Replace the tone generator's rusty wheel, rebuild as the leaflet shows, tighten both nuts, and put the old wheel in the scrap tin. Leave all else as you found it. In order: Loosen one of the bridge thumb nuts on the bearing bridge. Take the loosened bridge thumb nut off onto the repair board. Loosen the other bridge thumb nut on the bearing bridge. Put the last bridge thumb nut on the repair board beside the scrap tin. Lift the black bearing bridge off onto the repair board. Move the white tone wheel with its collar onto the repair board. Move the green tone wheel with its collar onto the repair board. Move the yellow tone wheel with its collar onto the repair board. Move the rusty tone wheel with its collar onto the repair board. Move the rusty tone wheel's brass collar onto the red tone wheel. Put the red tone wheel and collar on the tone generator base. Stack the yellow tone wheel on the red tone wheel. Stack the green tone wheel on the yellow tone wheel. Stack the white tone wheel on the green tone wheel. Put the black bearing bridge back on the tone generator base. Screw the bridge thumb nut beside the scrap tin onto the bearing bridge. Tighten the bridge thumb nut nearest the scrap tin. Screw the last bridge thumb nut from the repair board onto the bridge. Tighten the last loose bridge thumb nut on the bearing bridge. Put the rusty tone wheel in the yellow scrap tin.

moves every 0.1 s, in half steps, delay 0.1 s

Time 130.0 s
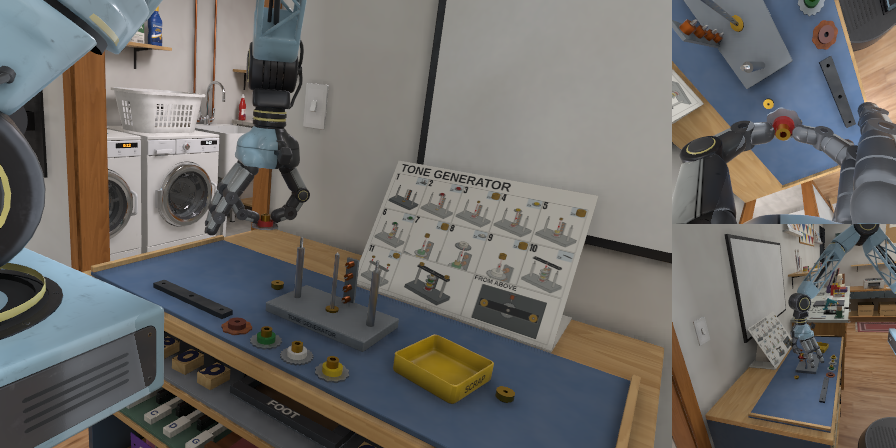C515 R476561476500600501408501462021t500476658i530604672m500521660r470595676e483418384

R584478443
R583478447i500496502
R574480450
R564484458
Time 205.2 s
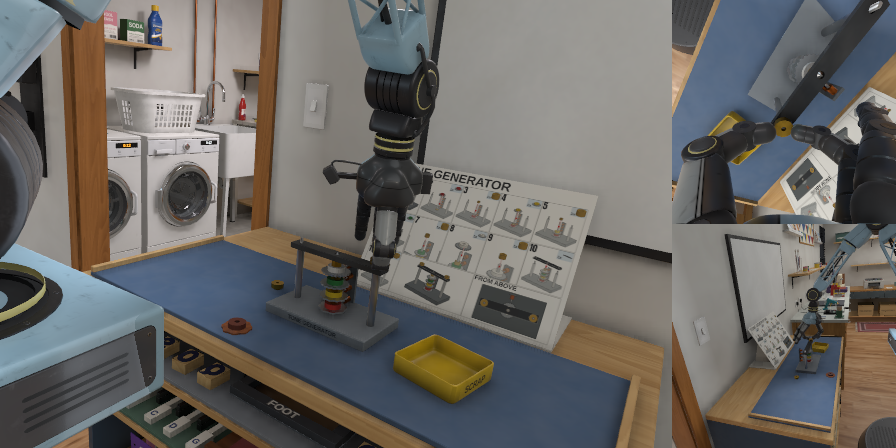C515 R523565445503599513519487597017t500478658i530601674m500519661r470595676e477411372

R500500502500578500500
R500500502500578500500
R500500502500576500500
R500500502502576500500
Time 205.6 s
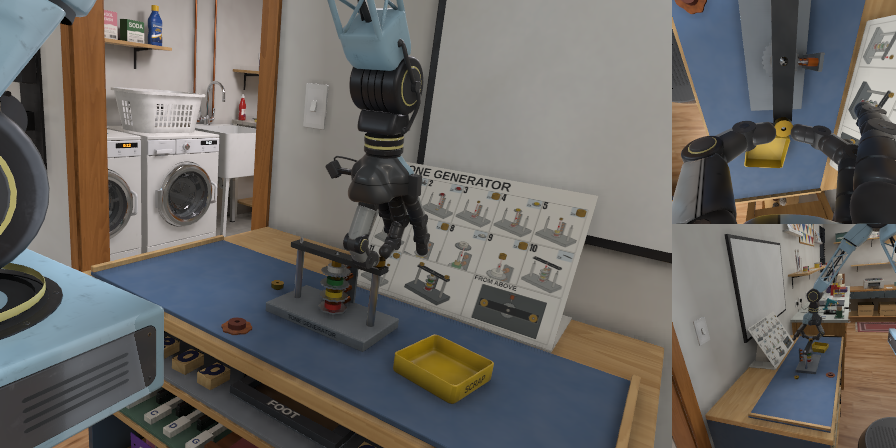C515 R523565445509599509571487570017t500478658i530600674m500519661r470595676e468409379

R501500502502578500500
R501498502500578500500
R501498502500578500500
R501498502500578498500
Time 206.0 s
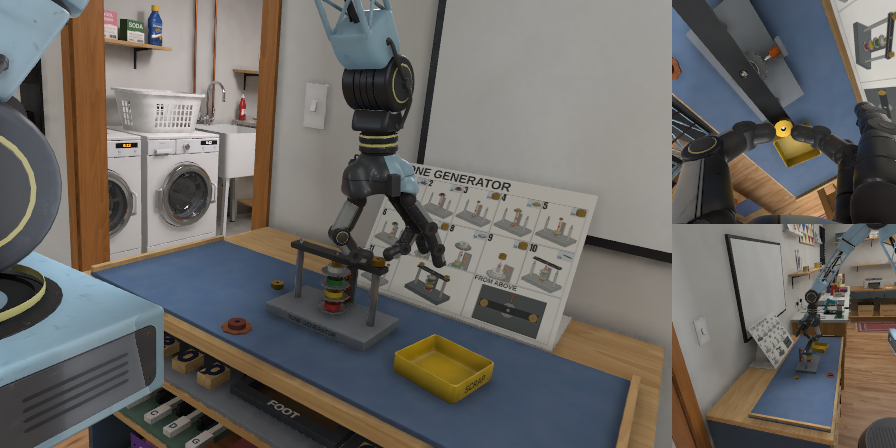C515 R523565445512599503598488517017t500478658i530600674m500518661r470595676e461410387

R501500502500580498500e477508533
R501500502500584500500
R502500500500586500500
R502498500498582500500
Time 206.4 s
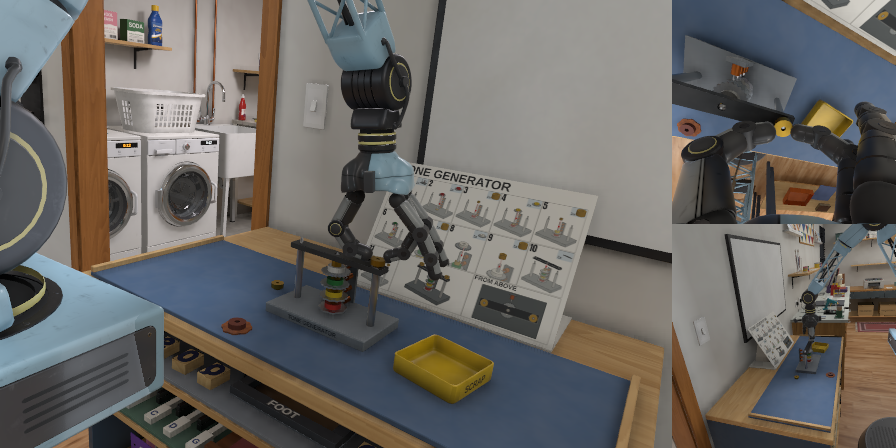C515 R523565445511599495589488456017t500478659i530600674m500518662r470595676e457412394

R502498500498578500500
R504498501500564498500
R502498500500548498500
R502498500500538500500
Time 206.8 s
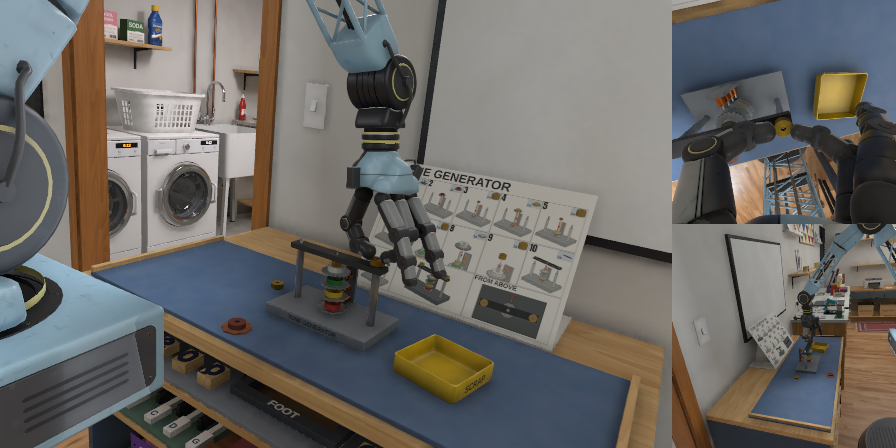C515 R523565444508599490557487419017t500478659i530600674m500518662r470595676e454414400

R502498500500536500500
R502498500500536500500
R502498500500536500500
R502498500500538500500
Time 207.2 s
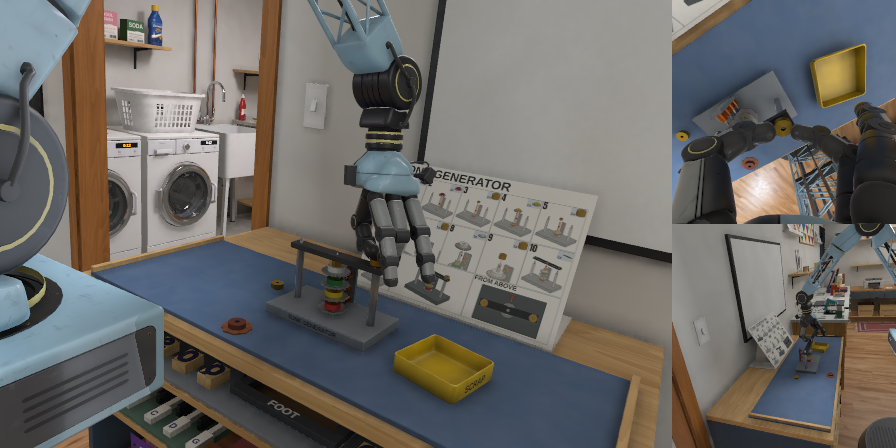C515 R523565445504599488532487406017t500478659i530600674m500518662r470595676e453416403

R502498500500538500500
R502498500500538500500
R502498499500536500500
R502498499500536500500i500498500m500466472
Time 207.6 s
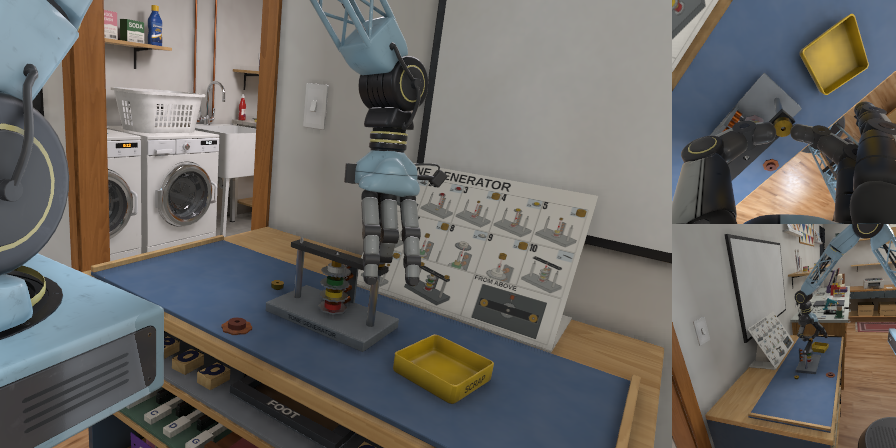C515 R523565445501599488505488401017t500478659i530600674m500518662r470595676e452417406

R502500499498538500500
R500500500498530500500t500521487i500498501m500466472
R500498500500518500500i500497501
R500498500500514500500
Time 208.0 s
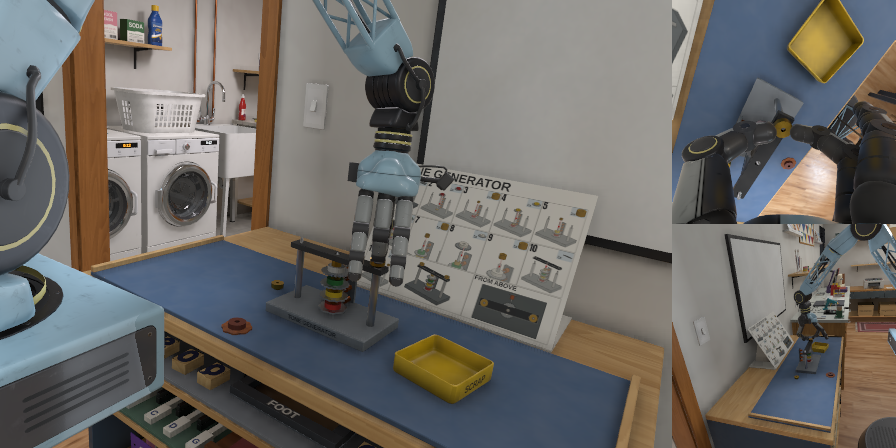C515 R523565444498599488483488402016t500478658i530597675m500517661r470595676e452418408

R500498500500514500500
R500498500500514500500
R500498500500512500500
R500498500498514500500
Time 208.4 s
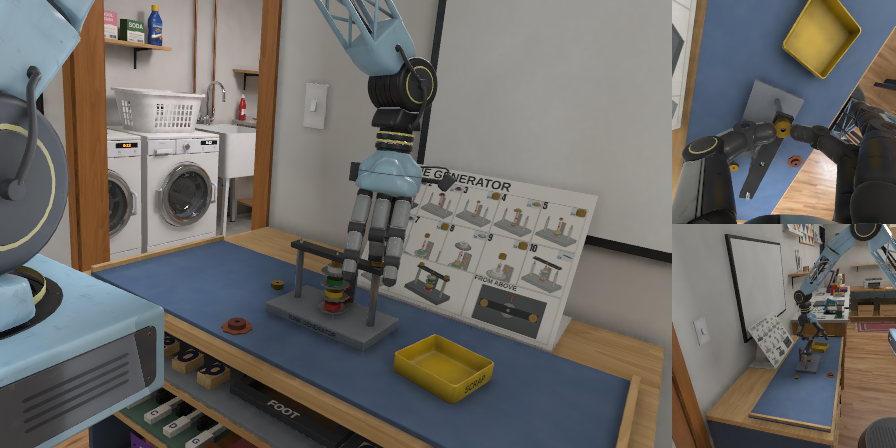C515 R523565444497599488474488404016t500479658i530595676m500518661r470595676e451419409

R500498500498514500500
R500498500500514500500
R500498500500514500500
R500498500500514500500
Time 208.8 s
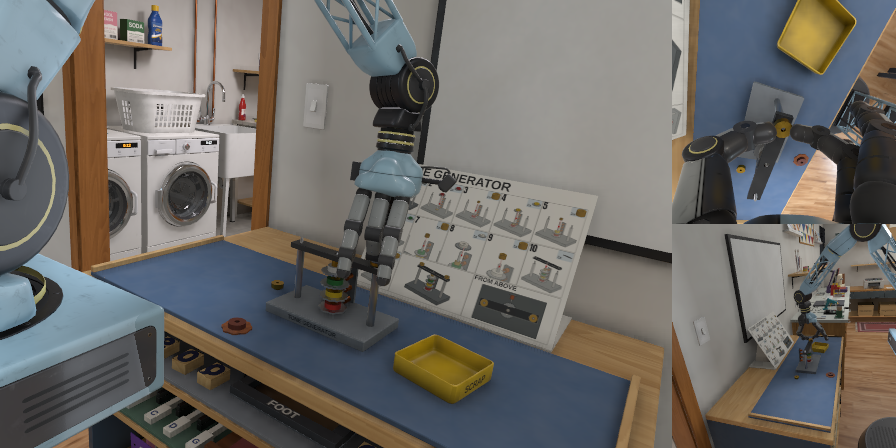C515 R523565444496599488465487407016t500479658i530595676m500518661r470595676e451419410

R500498500500514500500
R500500500500498500500
hold
hold
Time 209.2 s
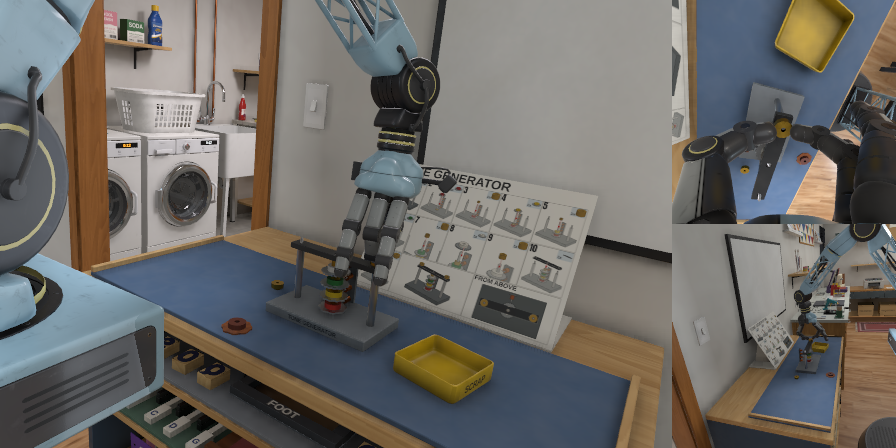C515 R523565444496599489464488407016t500479658i530595676m500518661r470595676e451419410

hold
hold
R500500500500498500500t500516491m500473480
R500500500500496500500t500506497m500489494
Rt500499500m500500501
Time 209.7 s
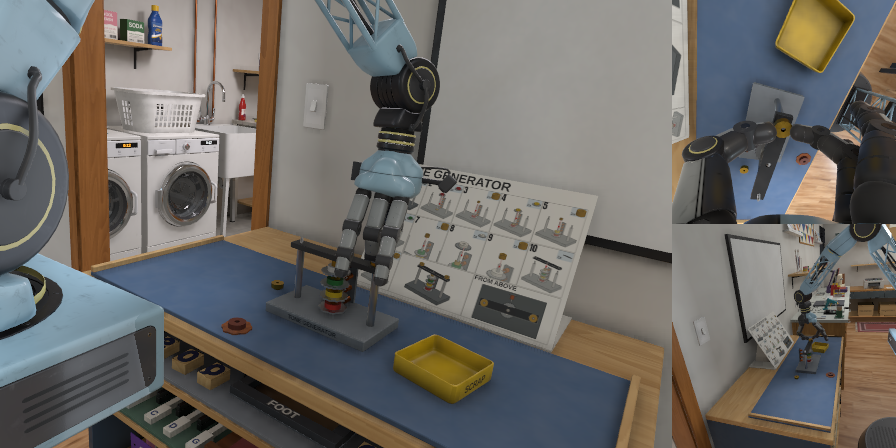C515 R523565444496599489465488407016t500479658i530595676m500518661r470595676e451419409

Rm500501500
R500500500t500499500
Rt500498500m500502500
Rt500496500i500507497m500504500r500507497
Rt500494500i500515492m500507499r500516492
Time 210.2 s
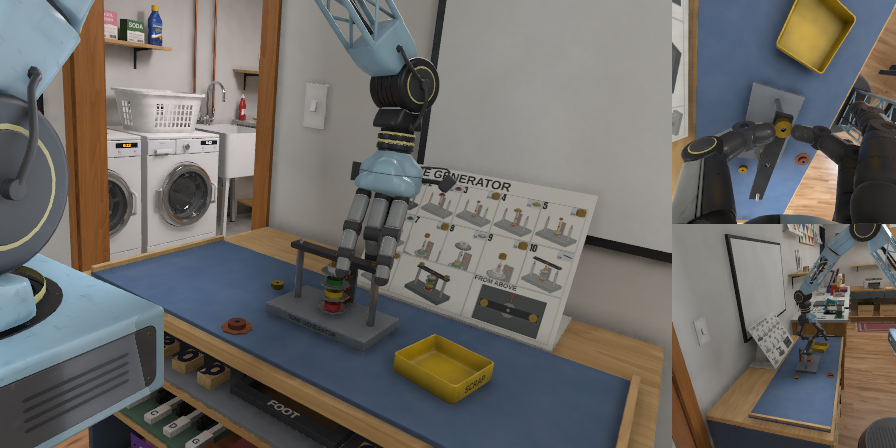C515 R523565444496599488466488407020t500476658i530596675m500520662r470596676e451419410

R500494500t500496500i500517491r500517490
R500484500i500516490m500503499r500516489
R495470503500494500500i500514489r500514490
R487452511500484500500i500511491r500511491
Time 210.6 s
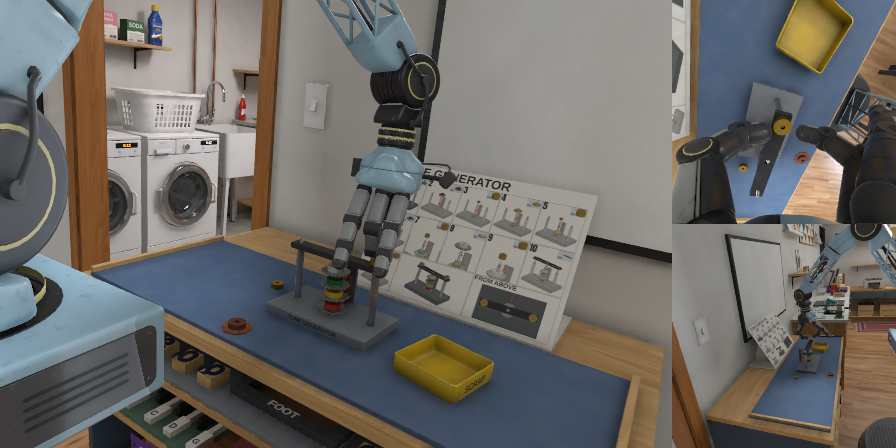C515 R523562445496599488467488406029t500473658i530617663m500525661r470617663e450418408

R476450523500470500500r500507494
R460468537500454500500t500501500i500504497
R446490551500438500500
R438504559500422500500
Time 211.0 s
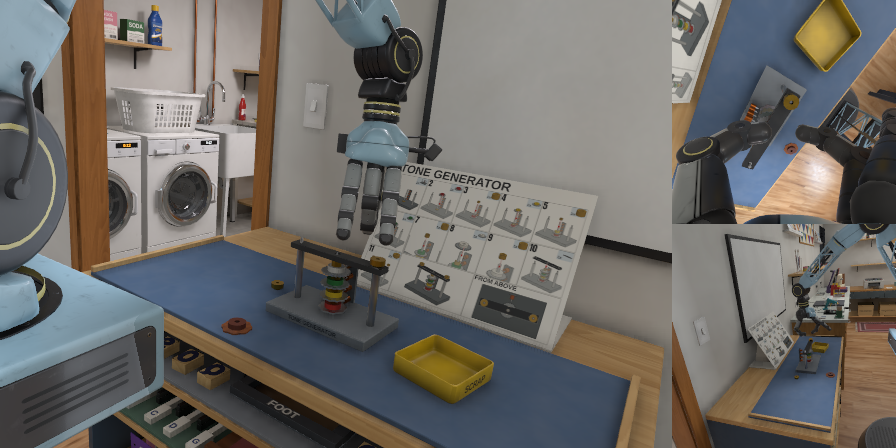C515 R515554453500599488500488401028t500473658i530625657m500525660r470624657e445414403

R433512564500408500500
R430514565501398502500
R430514565501396502500
R431514563502396500500
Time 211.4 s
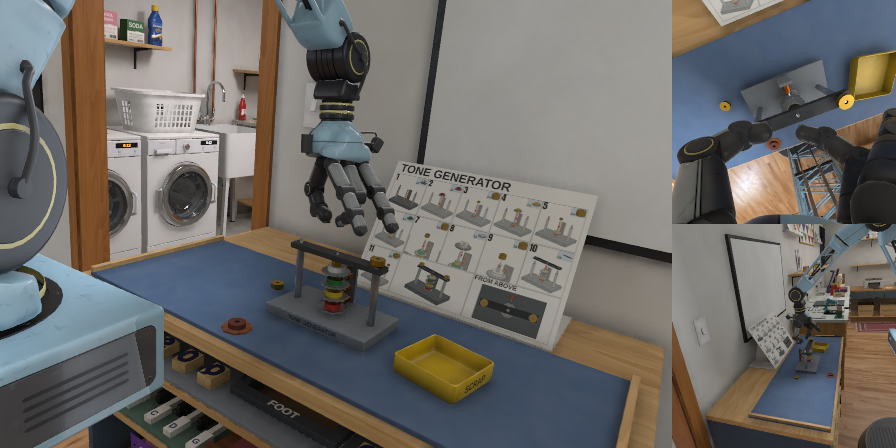C515 R500557467507599491569489428028t500473658i530624657m500525660r470624657e442413402

R430518565502394500500
R431528563501394502500
R438546559501398502500
R446570551501404502500
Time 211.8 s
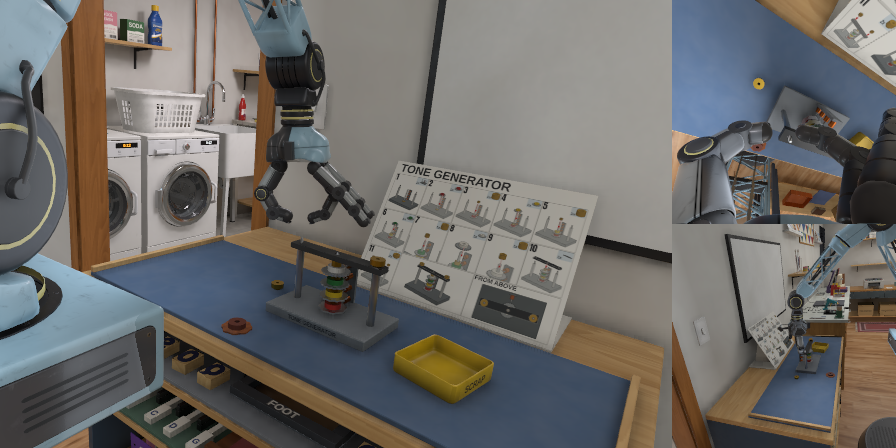C515 R485564480510599499599490500028t500473658i530624657m500525660r470624657e443415405

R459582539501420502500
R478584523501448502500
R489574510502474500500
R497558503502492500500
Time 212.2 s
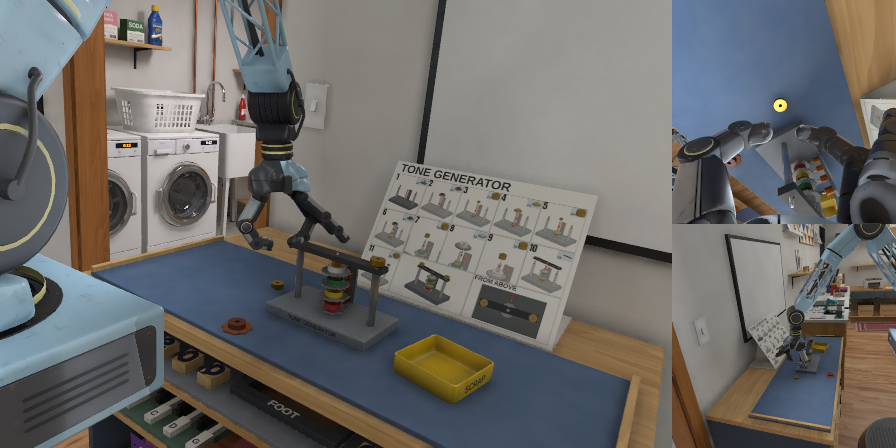C515 R479581487509600503590491543028t500473658i530624657m500525660r470624657e448423415

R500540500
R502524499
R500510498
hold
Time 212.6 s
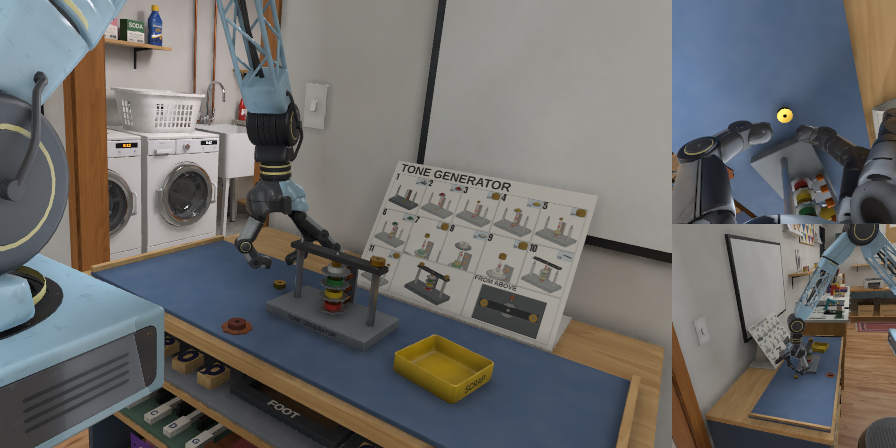C515 R478587487509600504590491543028t500473658i530624657m500525660r470624657e449425419

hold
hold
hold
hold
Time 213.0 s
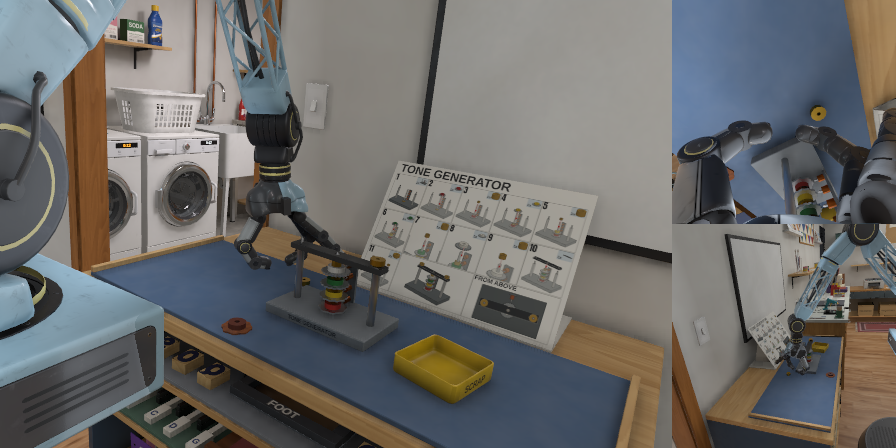C515 R478587487509600504590491543028t500473658i530624657m500525660r470624657e449425419

hold
hold
R500490500
R502476500500498500500e509488482
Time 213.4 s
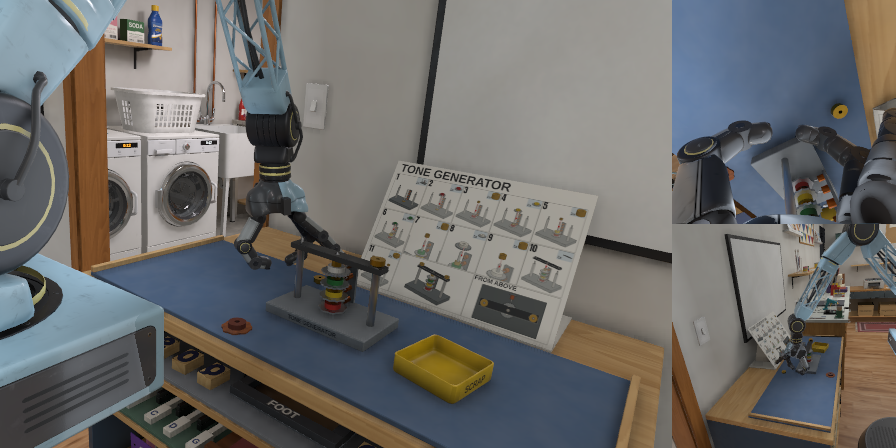C515 R478587487509600504590491543028t500473658i530624657m500525660r470624657e449425418

R504452501500490500500e511476466
R508434502500476502500e511470455
R511434505500452502500e524472452
R518446509500428500500e542480455
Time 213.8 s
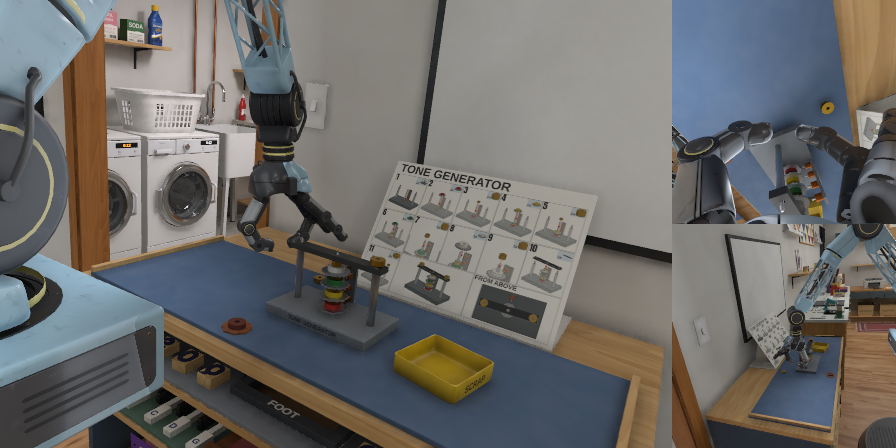C515 R480574487507600505580491560028t500473658i530624657m500525660r470624657e453419409

R524456512500420500500
R524464512500420502500
R524468512498420501500
R527472515500422500500
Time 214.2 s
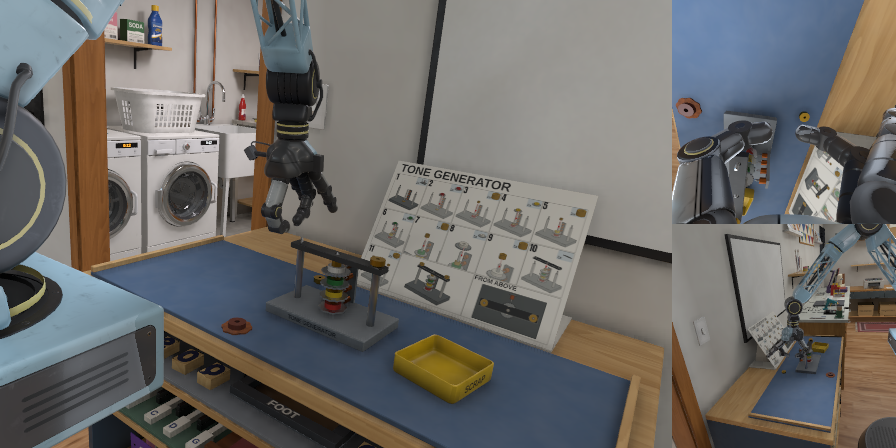C515 R485566490503600508530491595028t500473658i530624657m500525660r470624657e463418402

R529476515500422500500
R531480516500422502500
R533484518500420502500
R536484519500418500500
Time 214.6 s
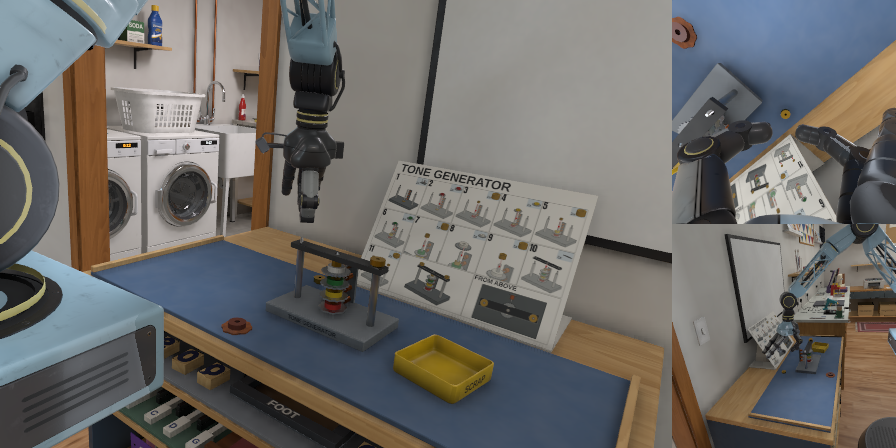C515 R491561494497600509470491595028t500473658i530624657m500525660r470624657e476421398

R538496522500418500500
R539520524500416502500
R536546521500428502500
R522564512500462500500
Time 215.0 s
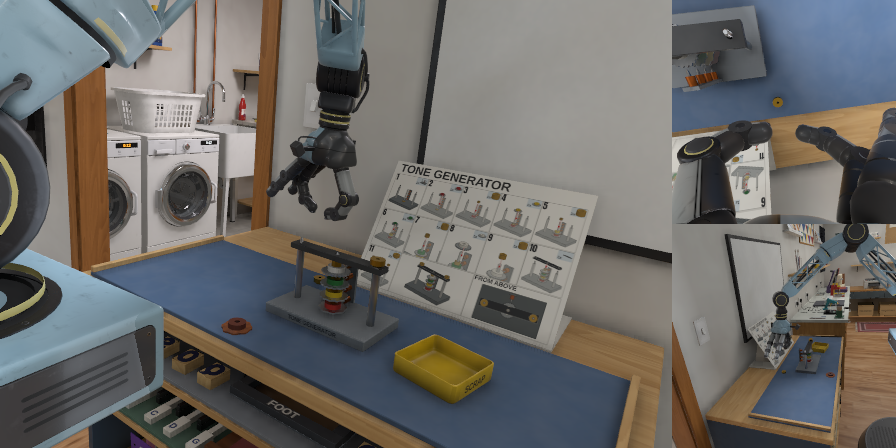C515 R499564499492600505421491560028t500473658i530624657m500525660r470624657e491431400

R505574503
R498580501e522538528
R500578500
R500560498
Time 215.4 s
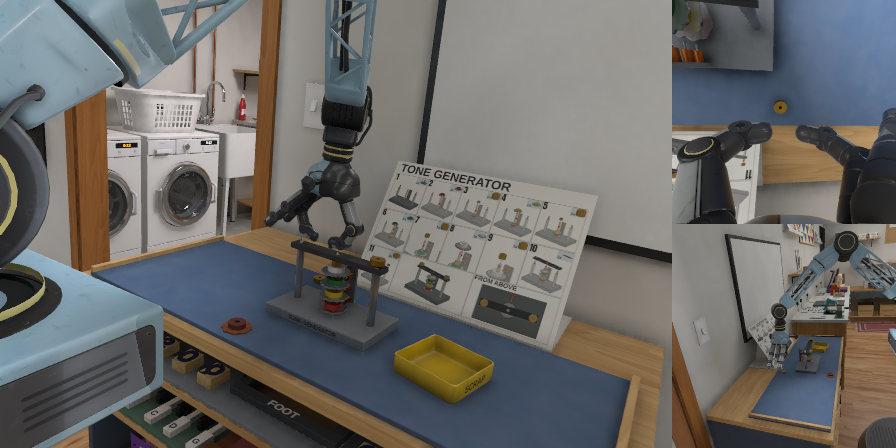C515 R500581499492600505418491557028t500473658i530624657m500525660r470624657e496440406

R498538500
R498522500
R500512498
hold
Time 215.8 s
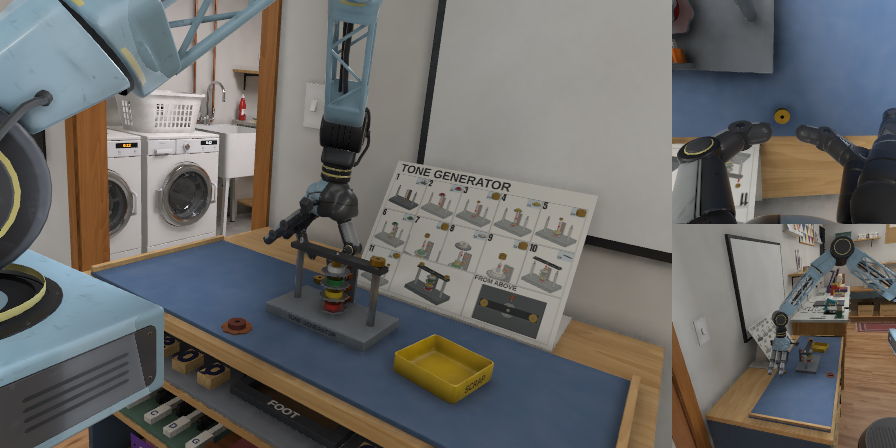C515 R500587499492600505419491557028t500473658i530624657m500525660r470624657e497442408

R500500500
hold
hold
R500506500500498500500
R500514502
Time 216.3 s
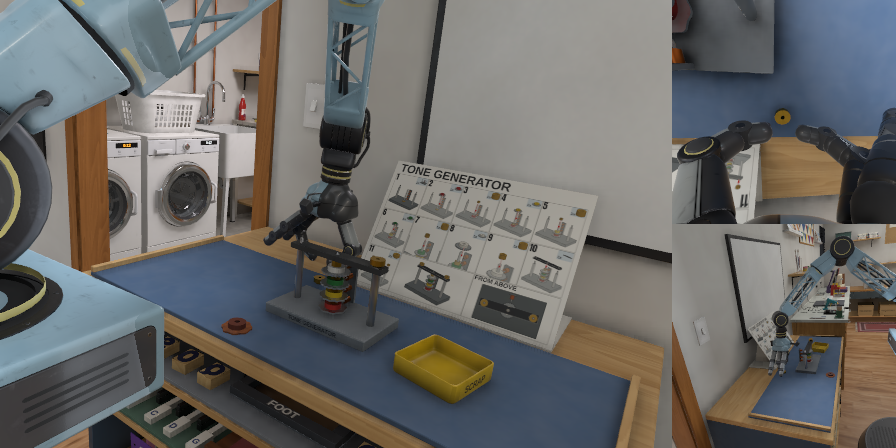C515 R500588499492600505418491557028t500473658i530624657m500525660r470624657e498443409

R500526502
R500534502
R498532500
R500524500t500502500m500498500
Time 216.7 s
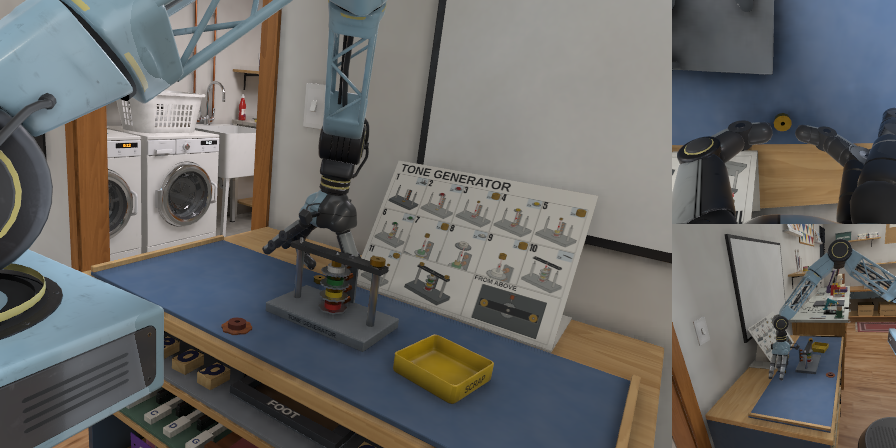C515 R499595499492600505418491557028t500473658i530624657m500525660r470624657e499446412

R500514498t500505500m500494500
R500510498
R500504500500502500500t500504500m500494500
Rt500503500m500498500
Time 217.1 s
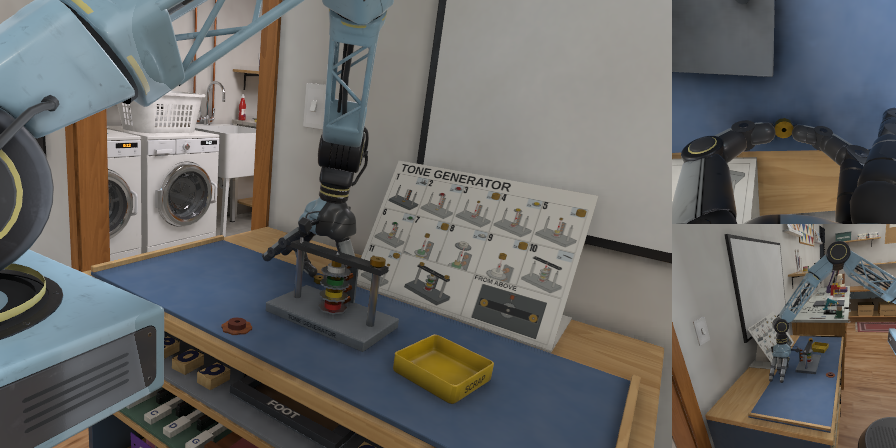C515 R500597499492600505418491557019t500477658i530624657m500520661r470624657e499447412

R500500500500502500500t500500499m500497498
Rt500501498i500496503m500495497r500496504
Ri500494505r500494505
Rt500503499i500493506m500494498r500493506
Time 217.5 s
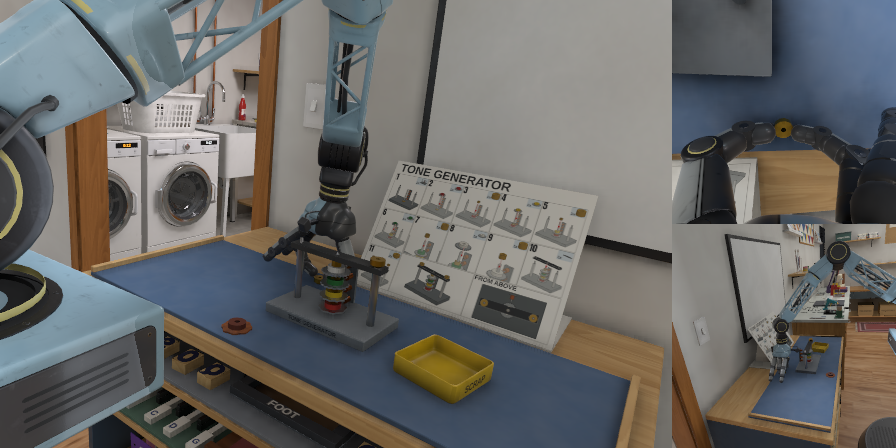C515 R500597499492600505419491558018t500477658i530621660m500519660r470621660e499447412

Rt500503499i500493506r500495504
R500490500t500504498i500493505m500493497r500493505
R500476498m500492496
R499452498t500505498i500496503m500491496r500493505
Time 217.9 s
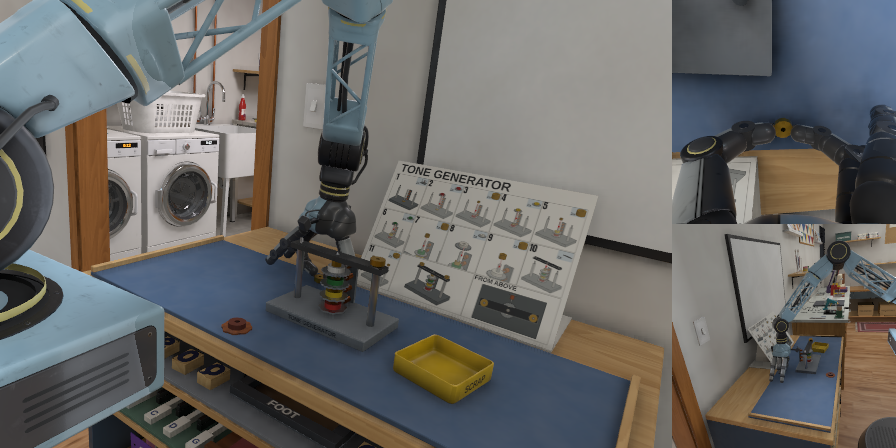C515 R500594499492600505419491558018t500477658i530612667m500518660r470613666e498446411

R499430496500494500500i500494504m500490496r500493505
R497420489500462500500t500506497i500493504m500490495r500493504
R493418480500428500500t500507497i500495503m500489495r500495503
R493428471500412500500t500508496i500494503m500488494r500495503
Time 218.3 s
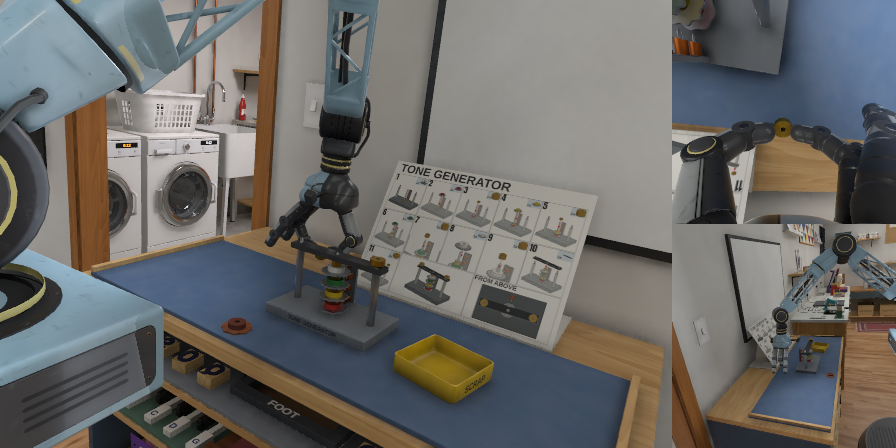C515 R499578497492600503406491533018t500477658i530606671m500518661r470605671e498439402

R491440469498408501500i500493504r500494503
R488452464496406501500
R487458460498404501500i500494503m500487493r500496502
R484462455498402501500r500495502e528498455
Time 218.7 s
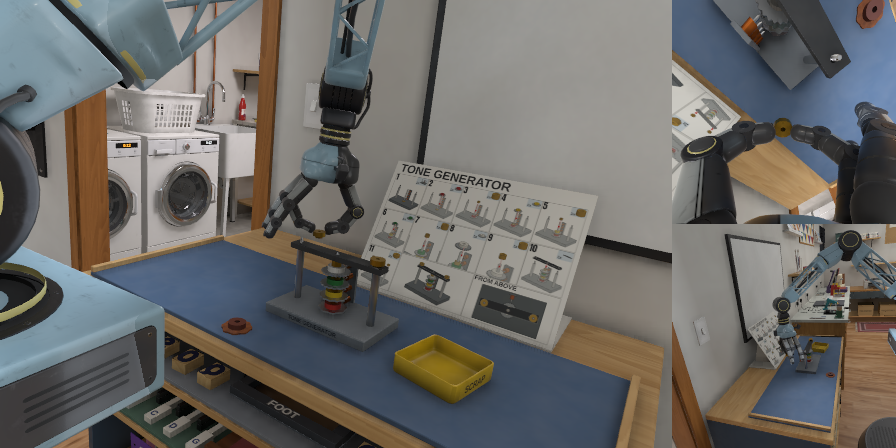C515 R496566489492600497407491463018t500477658i530599675m500518661r470599674e503436392

R483466451498402501500
R482470448498404501500i500497501
R480470441500406500500
R480472439500412500500
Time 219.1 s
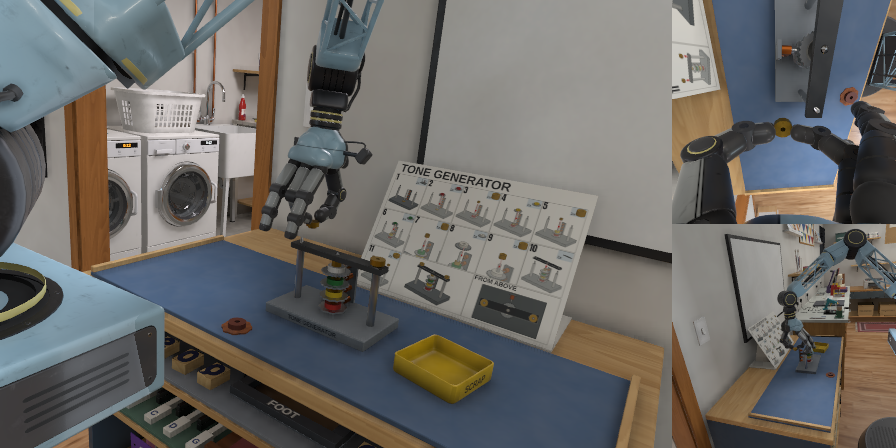C515 R493559477496600493456492410018t500477658i530595676m500518661r470595676e507434382

R484478449498434501500
R488484464498460501500
R491490477498482501500
R495494486
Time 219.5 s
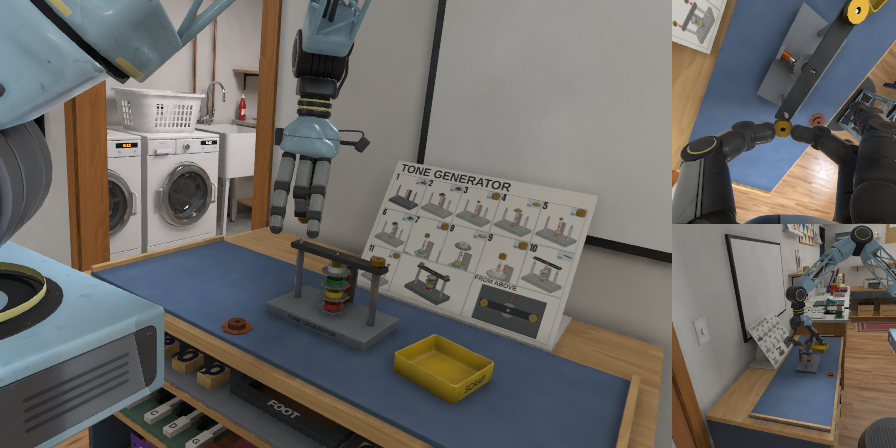C515 R490555468499600492490492401018t500477658i530594676m500518661r470595676e507431374

R499498496
hold
hold
R500508500500494500500e510510502
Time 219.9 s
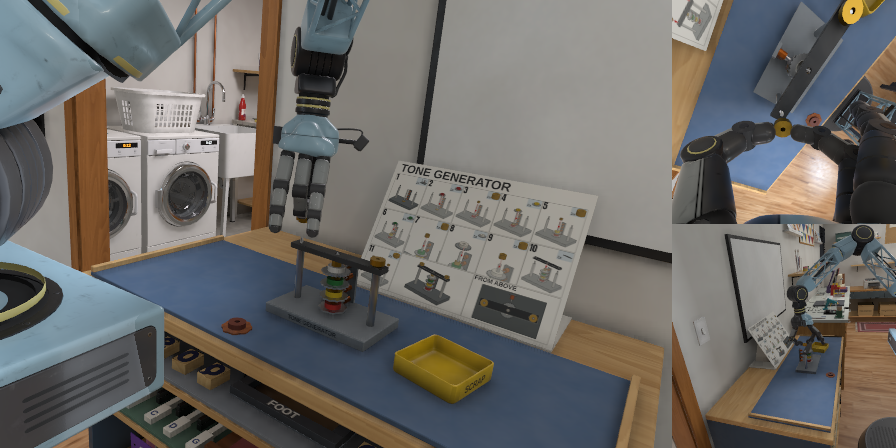C515 R490555468499600491490491401018t500477658i530594676m500518661r470595676e507431374

R499518498500488500500e514514503
R501528496500488500500e515516508
R499534498500492500500
R500530500500496500500
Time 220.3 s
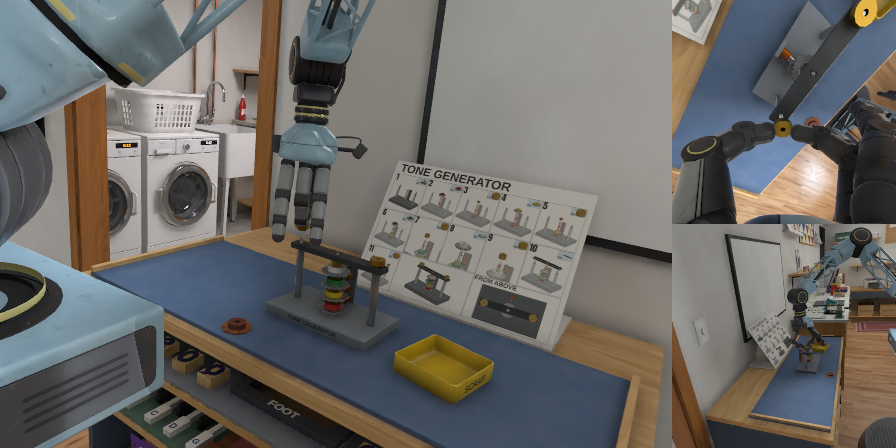C515 R490561467500600491498491400018t500477658i530594676m500518661r470595676e510434375

R500520500
R499512498
R499510498
hold
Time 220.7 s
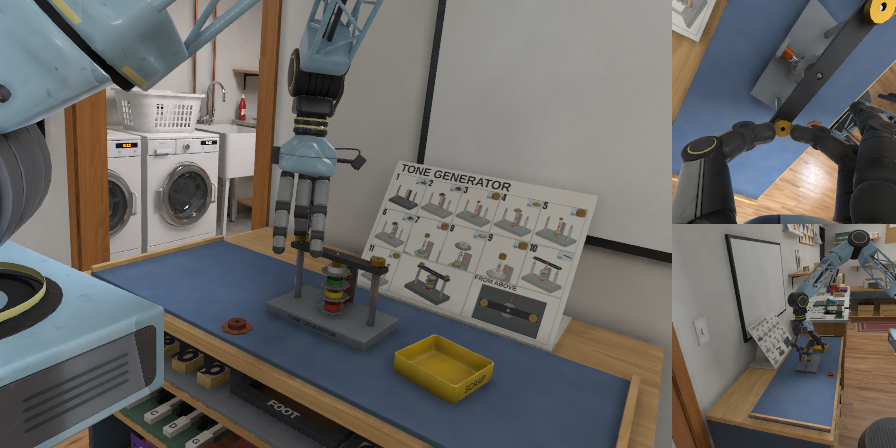C515 R490564467500600491498491400017t500478658i530594676m500518660r470595676e511435376

R500506500
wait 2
R500506500500522500500
R500506500500550500500
R498506500500576500500
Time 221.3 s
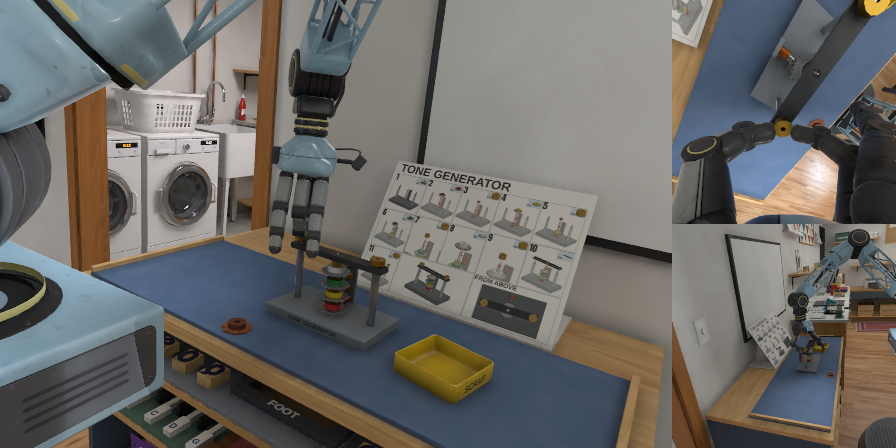C515 R490564467498600491481491402017t500478657i530594676m500518660r470595676e509434377

R500506500500594500500
R500504500500604500500
R500504498500606500500
R500504498500606500500
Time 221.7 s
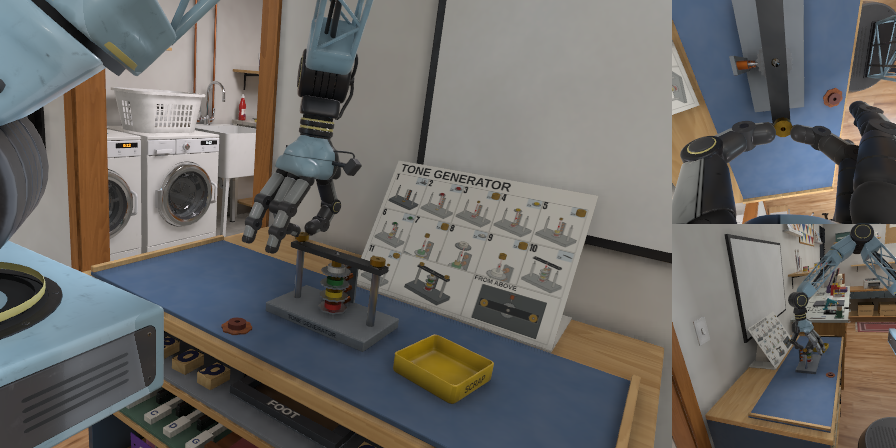C515 R490564468493600495419491442017t500478657i530594676m500518660r470595676e501427377

R500504498500606500500
R500504498500604500500
R500504498500602500500
R500504498500600500500
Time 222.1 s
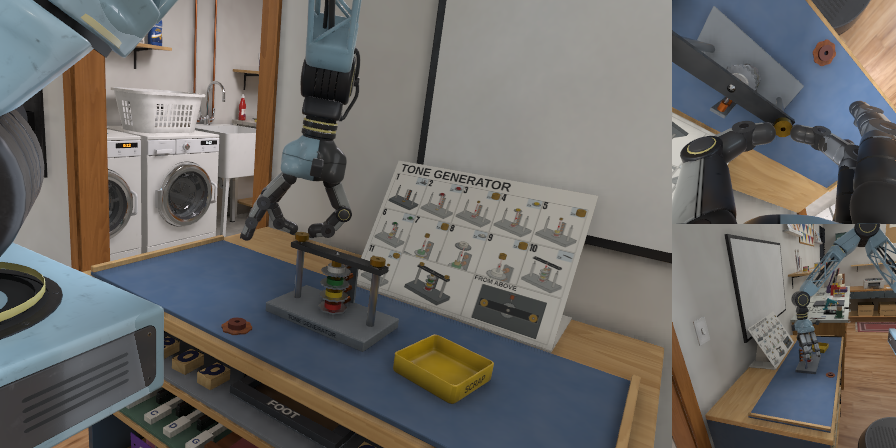C515 R490564468491600502402491516017t500478657i530594676m500518660r470595676e490420379

R500502498500598500500
R500502500500596500500
R500502500500594500500
R500502500500592500500
